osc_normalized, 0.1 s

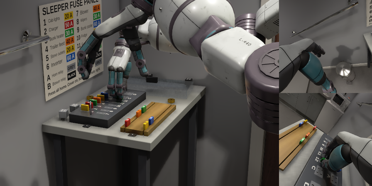R 690 -487 878, 4 8 -100, 38 92 9, 2, tips 21 47 152, 33 70 154, 9 70 154. L 681 5 1100, 0 0 -100, -100 0 0, 119, tips 21 13 152, 30 -130 154, 6 -130 154. Base. Camera 625 1117 1408, 0 -95 -31, -100 1 -1

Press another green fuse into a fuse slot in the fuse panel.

[-0.001, 0.000, -0.025, 0.000, 0.000, 0.000, 1.00, 0.000, 0.000, 0.000, 0.000, 0.000, 0.000, 0.000, 0.000, 0.000, 0.000, 0.000, 0.000, 0.000, 0.000, 0.000, -1.00, 0.000, 0.000, 0.000, 0.000, 0.000, 0.000, 0.000, 0.000, 0.000, 0.000, 0.000, 0.000]
